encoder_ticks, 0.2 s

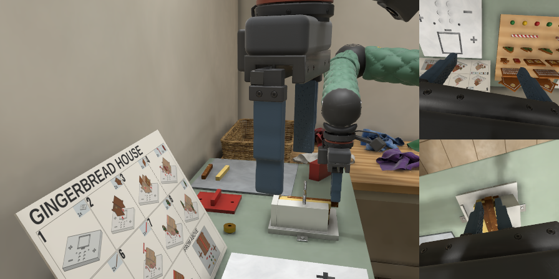R joints 95 25 -99 124 -90 82 -92, 546 62 87, 0 0 -100, -19 98 0, 22. L joints 29 105 -12 114 109 -100 21, 519 631 347, 0 0 -100, 0 100 0, 110. Torso joints 623. Base. Camera 436 968 453, 42 -87 -25, -90 -43 -2
3128,2332,924,3456,1021,2977,998,22,2373,3241,1909,3349,3289,915,2285,110,623,0,0,2048

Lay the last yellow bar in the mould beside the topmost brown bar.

3147,2338,946,3452,1054,2994,1049,22,2373,3241,1909,3349,3289,915,2285,110,623,0,0,2048
